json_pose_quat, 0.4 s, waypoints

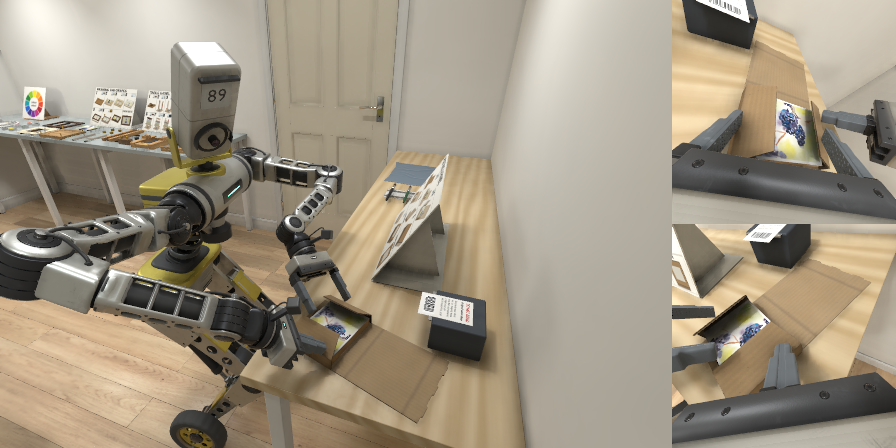R 429 -339 49, 64 41 -64, 52 -86 -3, 0. L 426 -216 65, 60 -60 -53, -53 -79 30, 110. Base. Camera 553 -823 606, -16 87 -48, 98 18 0
{"right": {"position": [0.429, -0.339, 0.049], "rotation": [0.126, -0.875, -0.237, -0.402], "gripper": 0.000}, "left": {"position": [0.426, -0.216, 0.065], "rotation": [0.263, 0.854, -0.186, 0.409], "gripper": 0.110}, "base": [0.000, 0.000, 0.000]}

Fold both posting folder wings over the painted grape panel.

{"right": {"position": [0.436, -0.324, 0.049], "rotation": [0.102, -0.850, -0.318, -0.408]}, "left": {"position": [0.417, -0.229, 0.061], "rotation": [0.242, 0.844, -0.213, 0.429]}}
